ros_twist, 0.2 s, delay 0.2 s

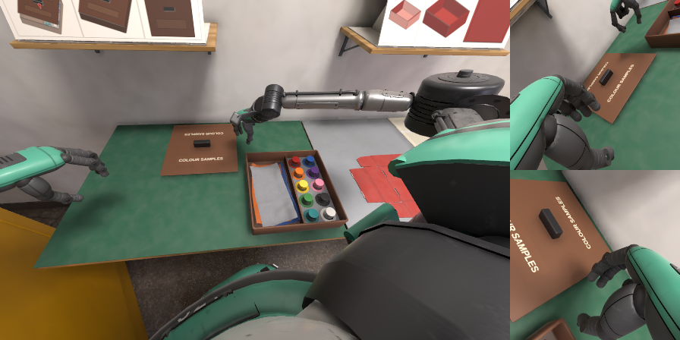R 537 -260 129, 3 1 -100, 99 11 3, 43, tips 15 18 124, 24 76 126, 6 76 125, -10 40 66, -21 40 59. L 455 163 227, 13 -20 -97, -54 81 -24, 50, tips 15 -14 124, 21 -79 126, 4 -79 125, -13 -79 122, -28 -82 109. Base. Head -30 48. Camera 108 -39 558, 51 -33 -80, -50 -87 5

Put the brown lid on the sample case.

right_twist: {linear: {x: 0.124, y: 0.104, z: -0.017}, angular: {x: 0.02, y: 0.03, z: -0.43}}
right_gripper: {position: 0.043}
right_thumb: {thumb_x: 0.000, thumb_y: 0.000, thumb_z: 0.000}
right_index: {index_x: 0.000, index_y: 0.000, index_z: 0.000}
right_middle: {middle_x: 0.000, middle_y: 0.000, middle_z: 0.000}
right_ring: {ring_x: 0.000, ring_y: 0.000, ring_z: 0.000}
right_little: {little_x: 0.000, little_y: 0.000, little_z: 0.000}
left_twist: {linear: {x: 0.000, y: 0.000, z: 0.000}, angular: {x: 0.00, y: 0.00, z: 0.00}}
left_gripper: {position: 0.050}
left_thumb: {thumb_x: 0.000, thumb_y: 0.000, thumb_z: 0.000}
left_index: {index_x: 0.000, index_y: 0.000, index_z: 0.000}
left_middle: {middle_x: 0.000, middle_y: 0.000, middle_z: 0.000}
left_ring: {ring_x: 0.000, ring_y: 0.000, ring_z: 0.000}
left_little: {little_x: 0.000, little_y: 0.000, little_z: 0.000}
cmd_vel: {linear: {x: 0.000, y: 0.000}, angular: {z: 0.00}}
head: {pan: 0.00, tilt: 0.00}
